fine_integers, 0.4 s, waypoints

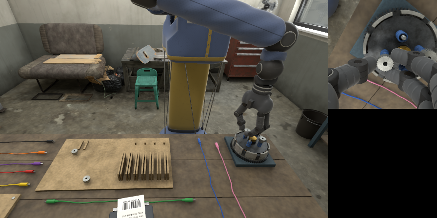R 686 149 114, 1 0 -100, 84 55 1, 14, tips 0 -19 177, 15 21 178, -15 14 178. Base. Camera 1228 -190 579, -82 -1 -57, -2 100 1
68617,14866,11433,14941,27594,82,1385,0,-1884,17677,1517,2106,17776,-1517,1395,17753,0,0,0

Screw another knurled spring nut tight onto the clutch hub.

68801,14843,11438,5115,30952,43,2820,0,-2524,17614,1517,2447,17769,-1517,2664,17749,5,-10,0
